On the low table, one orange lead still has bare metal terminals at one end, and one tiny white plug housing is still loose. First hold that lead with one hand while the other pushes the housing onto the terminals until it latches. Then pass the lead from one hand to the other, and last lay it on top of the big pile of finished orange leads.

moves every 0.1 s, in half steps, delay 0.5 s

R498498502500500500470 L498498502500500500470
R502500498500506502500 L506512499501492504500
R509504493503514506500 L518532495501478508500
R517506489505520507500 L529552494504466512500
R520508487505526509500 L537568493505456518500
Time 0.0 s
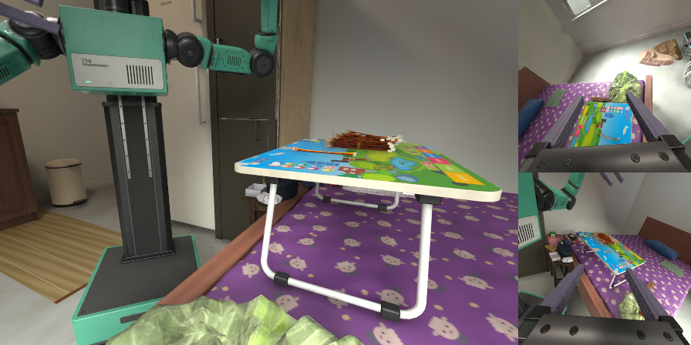C513 R411459369588530537544481412080e325488391 L498416413509548413407534510080e501453491

R524508482506532513500 L541576492505452520500
R525510480508534513500 L544576494505450520500
R525510480508536513500 L544578494505450520500
R524510482506536513500 L542578494505450520500
R522508483506534513500 L540578494507450519500
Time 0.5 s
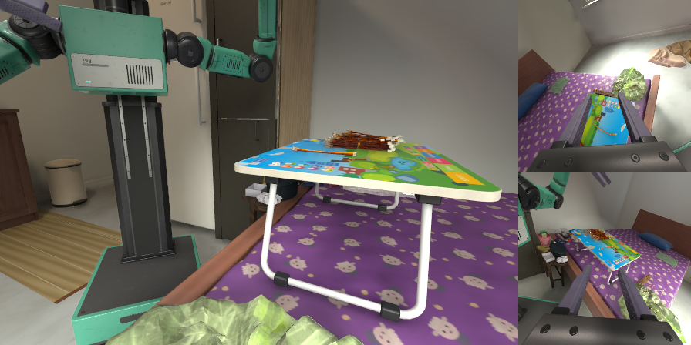C513 R414460367590534527534485407050e324487391 L503425411522551417404527492050e500457492

R522508483508532513500 L540578494507448519500
R518508483508530511500 L538576495505450518500e507476495
R516506486505526509500 L536572497505454518500e509474493
R513506490503522510500 L530564498502460516500e510476484
R511506492503520508500 L524554499502464514500e512478482
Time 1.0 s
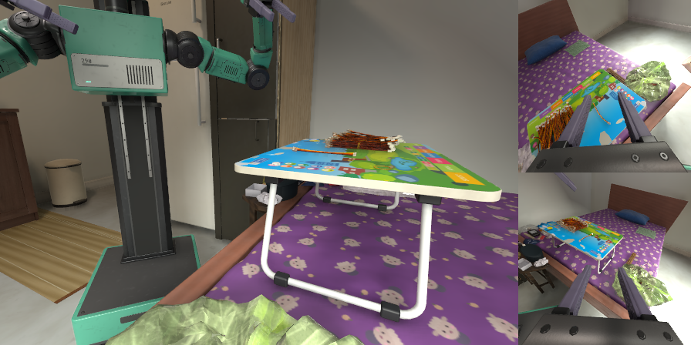C513 R421463362589545500503494400050e321484390 L516447409547561436415511448050e497463495

R509504493503518506500 L520542499504470512500e512474484
R507502493503514506500 L516532500503478508500e508478487
R504500497503508504500 L508522499501486506500e505488491
Le503498493
L498498502
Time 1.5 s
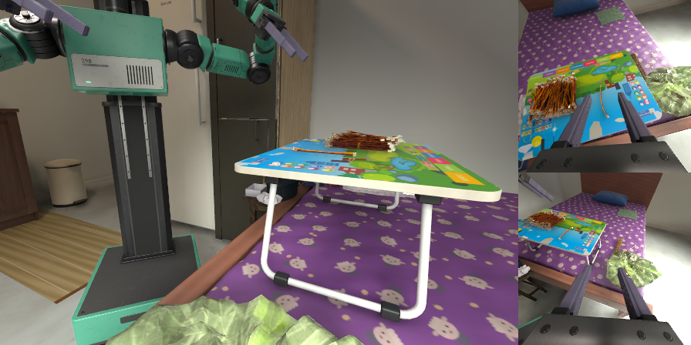C513 R426466358582554481478499402050e323479385 L526468407558573462444502417050e499457493

hold
hold
hold
hold
R496500503 L496496503
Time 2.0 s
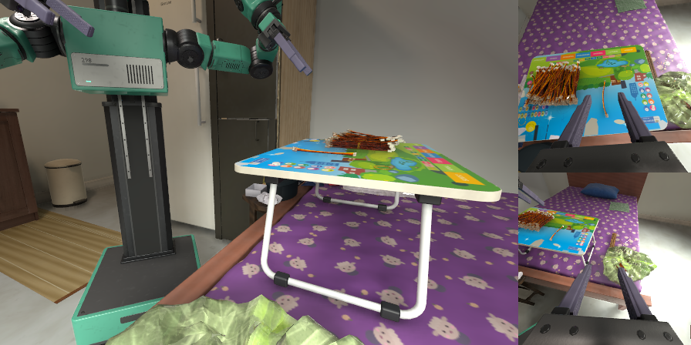C513 R428467357578557475470500405050e326477382 L529474406558577472457500410050e501453490

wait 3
L498500500
R498506502e504510499 L498506500e502506498
R498520502e504524499 L498520502e500520498
R498534500e502536500 L498534502e500534500
R498544500e500544502 L498544500e500540500
R498550500e497546505 L498548500e500544500
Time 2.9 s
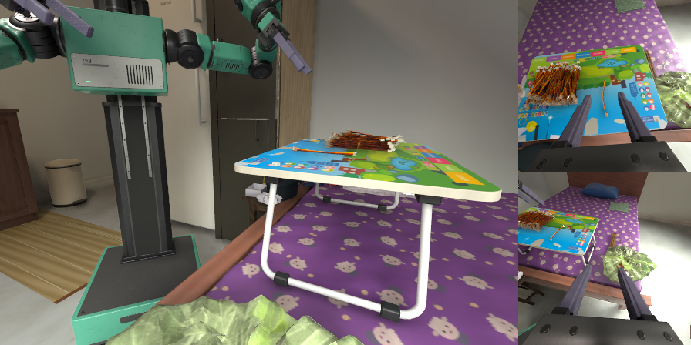C513 R428466357578557475470500405050e326477383 L529474407558577472457500410050e501454490

R498546502e498542502 L498544502e500542500
R498540502e502540500 L498538502e500540500
R498536502e502538498 L498536500e502538498
R498538500e502540498 L498538500e502538498
R498544500e500544500 L498542500e500542498
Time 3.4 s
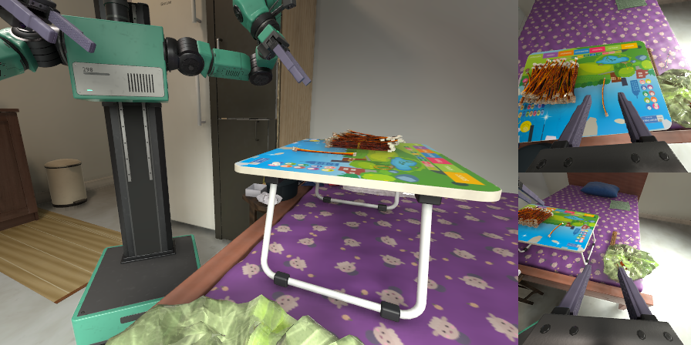C513 R428474357578557475470500405050e326484383 L529482407558577472457500410050e501460491

R498542502e502544500 L498540502e500542498
R498540502e502544500 L498540502e500542500
R498536502e502542498 L498538502e502542498
R498528500e505538495 L498528500e503538493
R498514500e505522495 L498514500e503522495
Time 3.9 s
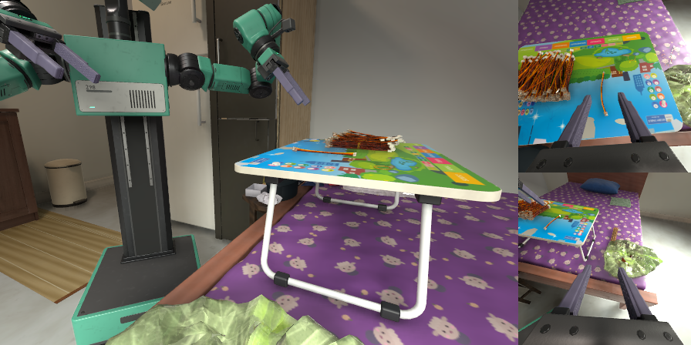C513 R428486357578557475470500405050e326496383 L529494407558577472457500410050e501472491

hold
hold
hold
hold
L502502500500500500476
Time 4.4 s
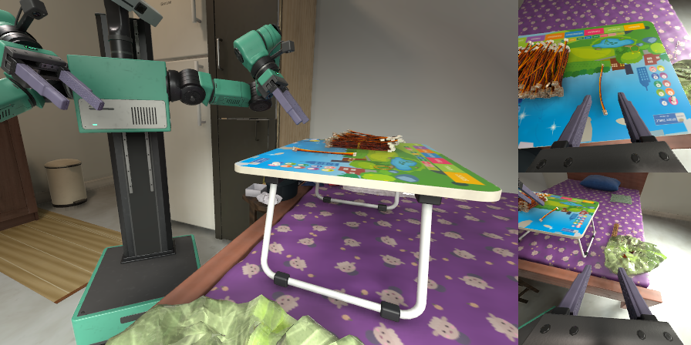C513 R428498357578557475470500405050e326509382 L529505407558577472457500410050e501485490

L521514495500504500500
L545530489500508500500
L559540485500510500500
L562544483498512500500
L555538486498512498500
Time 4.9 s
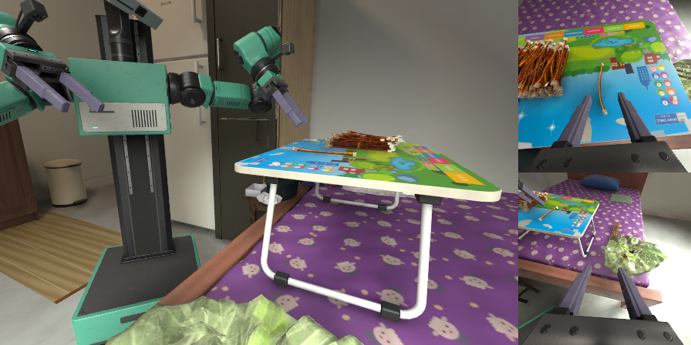C513 R428497357578557475470500405050e326508382 L529505407558577472457500410050e501485490

L543530490500510498500
L523516495
hold
hold
hold
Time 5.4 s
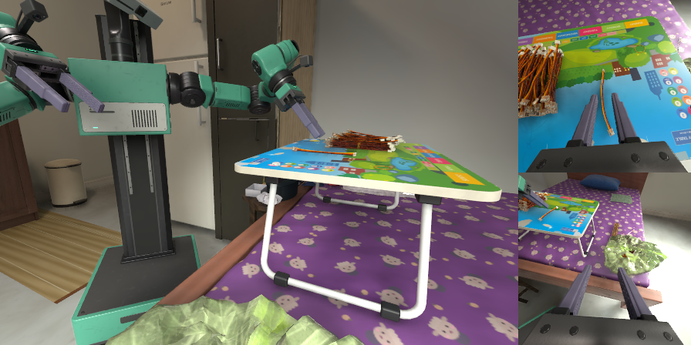C513 R428497357578557475470500405050e326509382 L541514403555577468450500413026e501486491

L498498500
L498502498
L498508498498502500500
L498510498
L498508500500502500500
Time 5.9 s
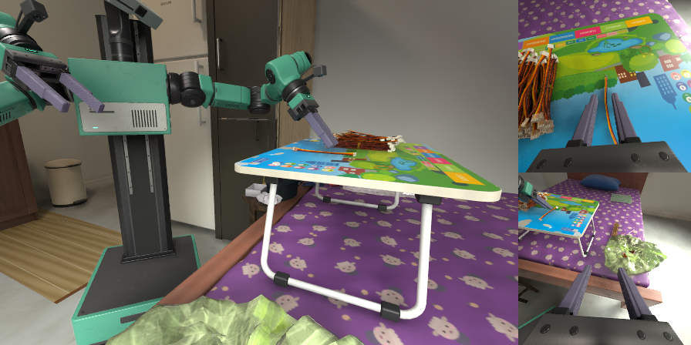C513 R428498357578557475470500405050e326509382 L547518402554577466447500415026e501487491

L498508500
L498506500
L498504500
L498504502
L498504502
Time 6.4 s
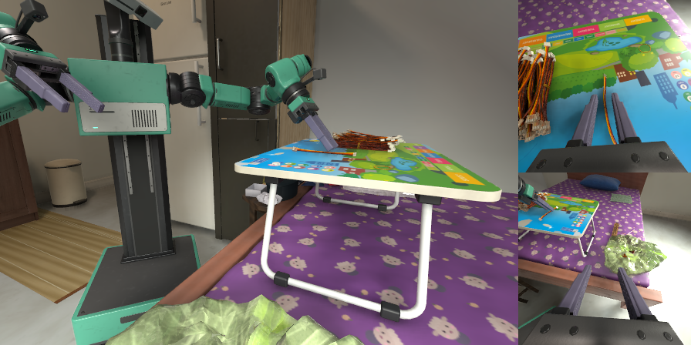C513 R428497357578557475470500405050e326509382 L547520401554577465446500416026e500487492

L498506502
L498498500500500500500
hold
hold
L498498502
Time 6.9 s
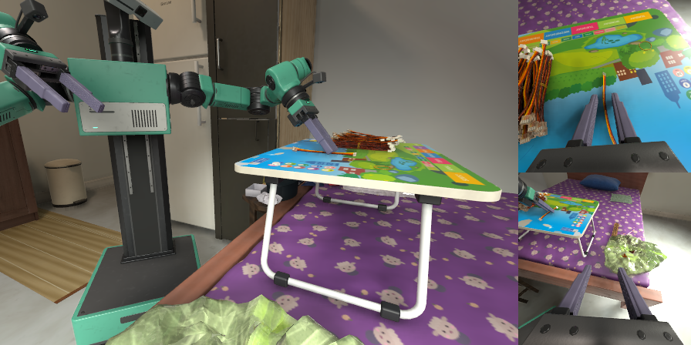C513 R428497357578557475470500405050e326509382 L547522401554576465445500416026e500487492

hold
hold
L498498502500500500474
hold
hold
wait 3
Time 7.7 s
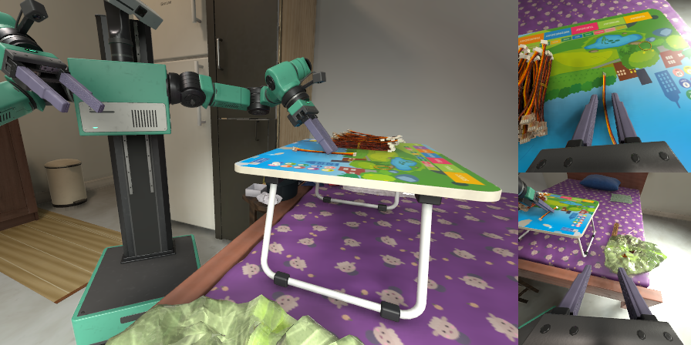C513 R428498357578557475470500405050e326509382 L547522401554576465445500416026e500488492

L492472497500496500500
L483452494500490500500
L468462490500478500500
L455482484500470500500
L449494483500466500500
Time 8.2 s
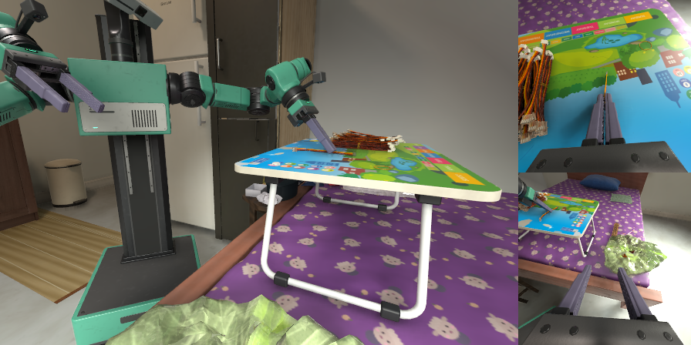C513 R428498357578557475470500405050e326509382 L547522401554576465445500416002e500488492

L447498483500464500500
L447498481500464500500
L447498481500466500500
L447498483500464500500
L447498483500464502500e484436419
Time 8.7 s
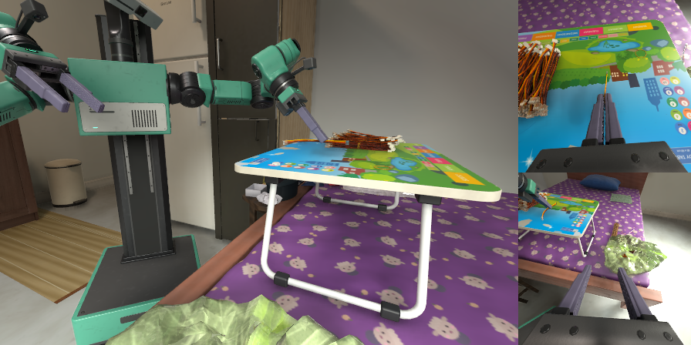C513 R428498357578557475470500405050e326509382 L538515398560576477465500406002e504479483

L447498483500464502500e474434419
L447496483498466500500e466444422
L449498485498468500500e465458428
L454500487500470500500
L462512489500476500500
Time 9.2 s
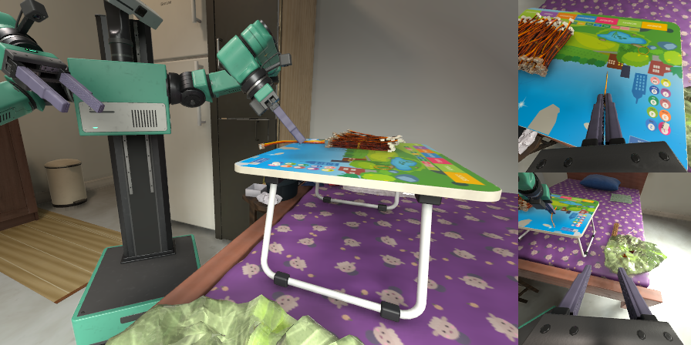C513 R428498357578557475470500405050e326508382 L525515393565576497495500400002e504466467

L473524492498484500500
L488530498
L496528501500498502500
L498516502
hold
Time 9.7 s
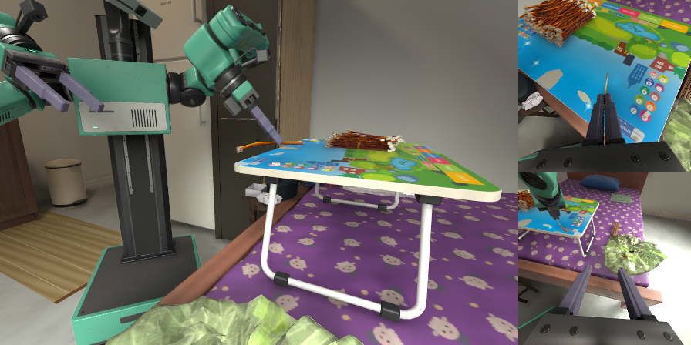C513 R428498357578557475470500405050e326508382 L512515388563576517525500403002e496452447

hold
hold
hold
hold
L500500502
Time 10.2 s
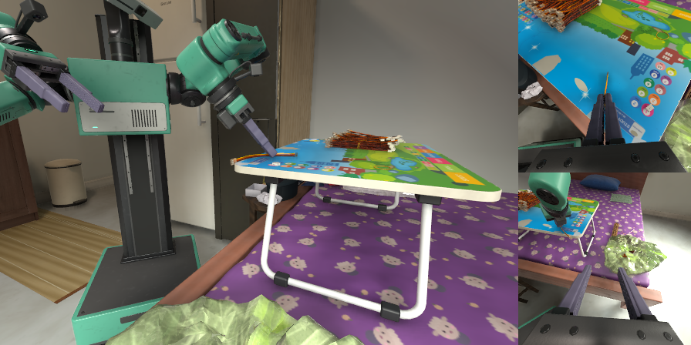C513 R428498357578557475470500405050e326508382 L509522388561577520531500405002e494454441

hold
L500498502
hold
hold
L500498502500500500520
hold
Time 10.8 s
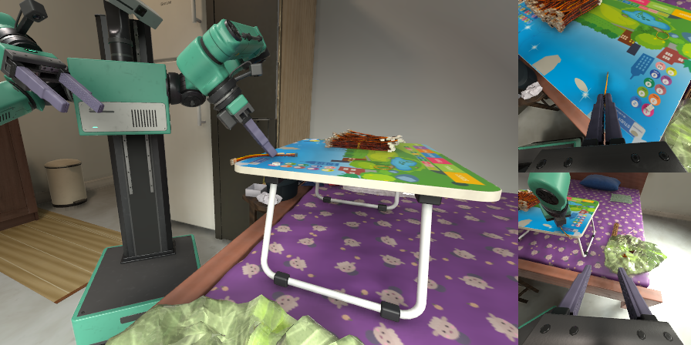C513 R428498357578557475470500405050e326508382 L509522388561577520531500405002e494454441

hold
hold
hold
hold
hold
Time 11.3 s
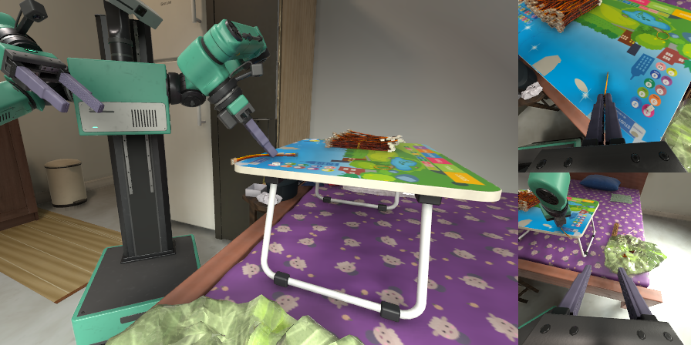C513 R428498357578557475470500405050e326508382 L510522388561577520531500405003e494454441

hold
hold
hold
hold
hold
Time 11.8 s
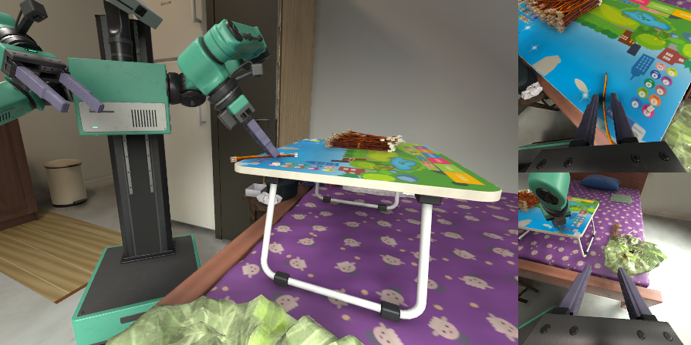C513 R428498357578557475470500405050e326508382 L510522388561577520531500405022e494454441

hold
L498468500500502500504
L500442498498508500500
L501450490499528504500
L501472482501546508500
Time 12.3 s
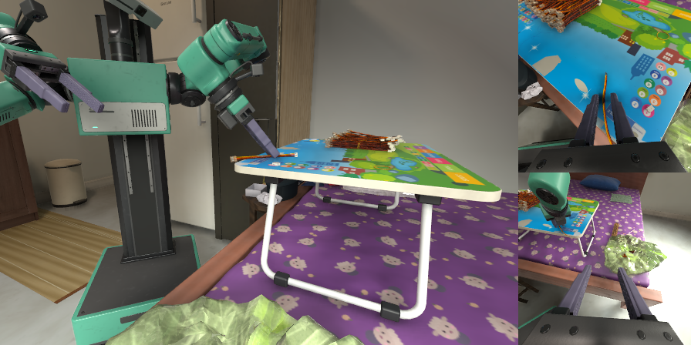C513 R428498357578557475470500405050e326508382 L510522388561577520531500405022e494454441

L501488478501556510500e521512545
L501496478499558510500
L501498478499558510500
L499498478501558510500
L497500480504558512500
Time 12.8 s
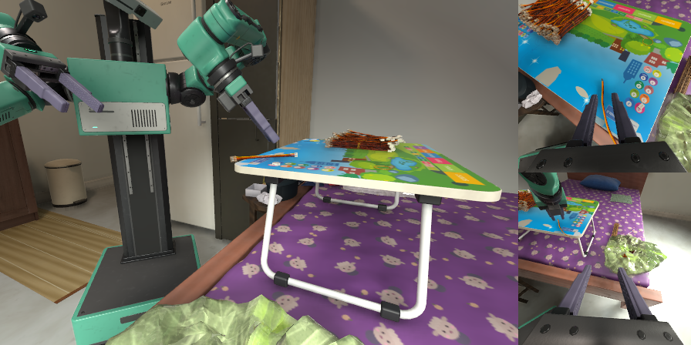C513 R428497357578557475470500405050e326508382 L510513386561578510516500401026e495451446

L495500480508558513500
L495500480510558513500
L495500480508558511500
L496500484510558511500
L496498486512558510500
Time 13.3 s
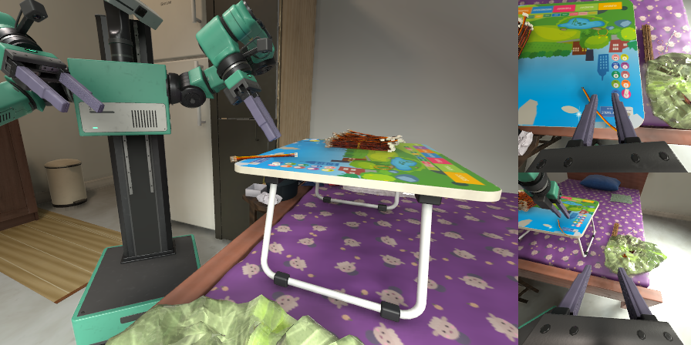C513 R428497357578557475470500405050e326509382 L510512379550584480462501408026e500456459

L496500486513558508500e504514485
L496500486515558504500e501506478
L496500488515556504500
L494498489515556504500
L497500490517558504500
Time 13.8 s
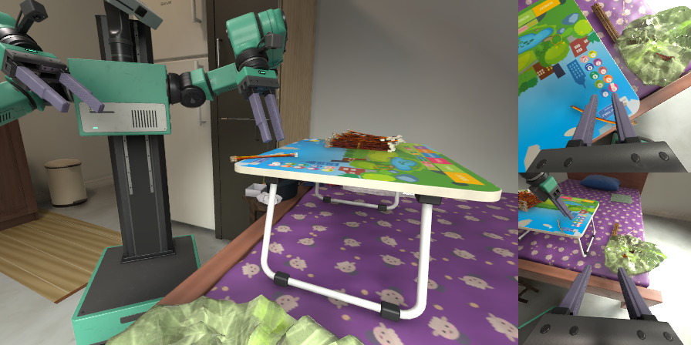C513 R428498357578557475470500405050e326509382 L509512374522592467416500446026e503461465

L497500490516558502500e485478450
L499498490516558498500e480476446
L501496492517558493500
L501498492517556491500
L503498492515554492500
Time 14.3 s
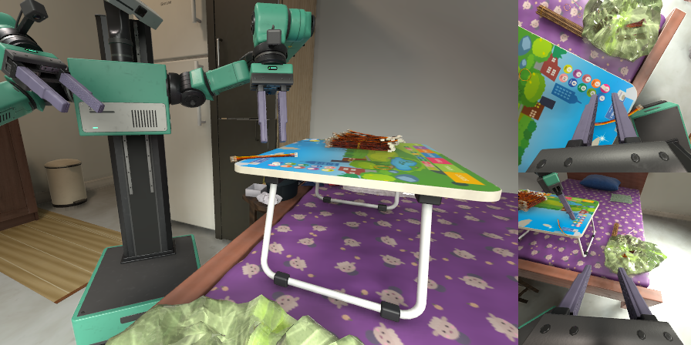C513 R428498357578557475470500405050e326509382 L508513371503596474400501492026e503462459

L503498493515552492500
L501504494513544492500
L499524496507528495500
L500538500504512497500
L502528502
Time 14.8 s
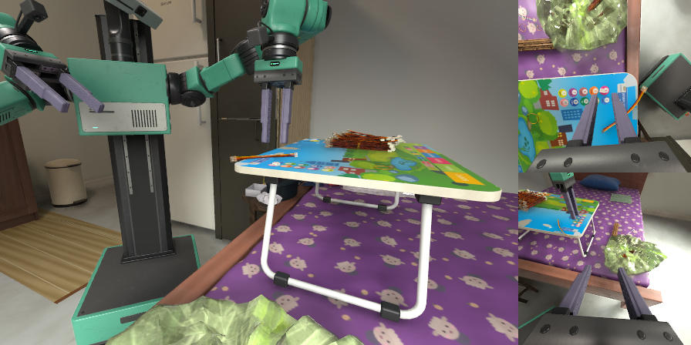C513 R428498357578557475470500405050e326508382 L509513367496600493413500550026e496457442

L500508502
hold
L498498502
hold
L498504502
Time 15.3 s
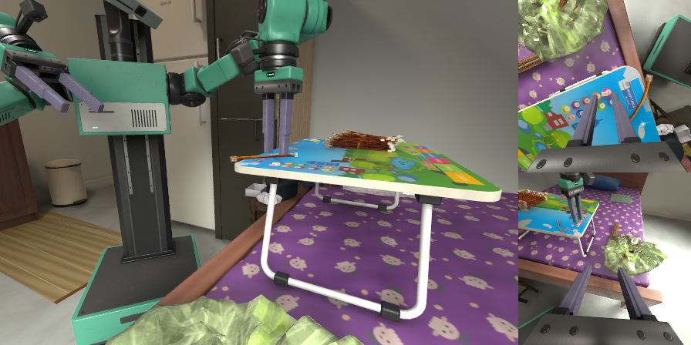C513 R428498357578557475470500405050e326508382 L509518366499600501427499568026e494459437

L496508501
L496508501
L496508501
L498510500
L498508502498498498500
